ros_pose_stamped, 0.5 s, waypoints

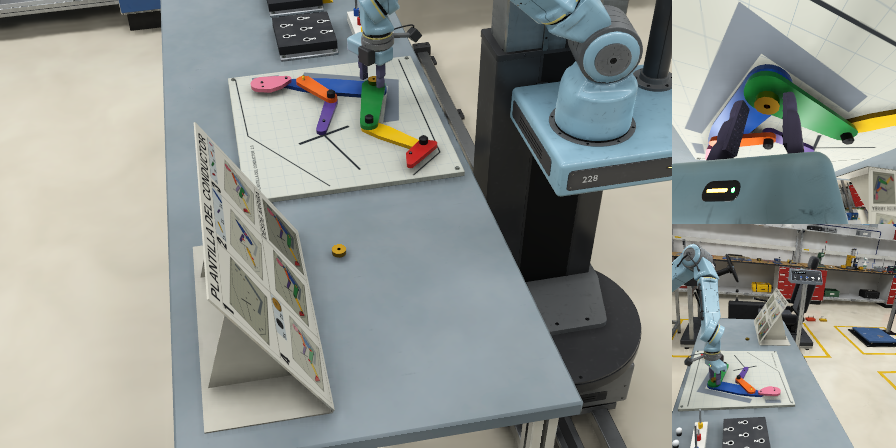R -209 -376 48, 0 1 -100, 85 53 0, 42. Base. Camera 1469 -709 1061, -76 10 -64, 17 98 -5
pose: {position: {x: -0.2090, y: -0.3760, z: 0.0478}, orientation: {x: -0.485, y: -0.874, z: -0.003, w: 0.001}}
gripper: {position: 0.0418}
base: {forward: 0.0000, left: 0.0000, turn_left: 0.000}

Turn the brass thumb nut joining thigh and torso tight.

pose: {position: {x: -0.2149, y: -0.3750, z: 0.0478}, orientation: {x: -0.387, y: -0.922, z: -0.003, w: 0.001}}
gripper: {position: 0.0005}
base: {forward: 0.0006, left: 0.0000, turn_left: 0.000}
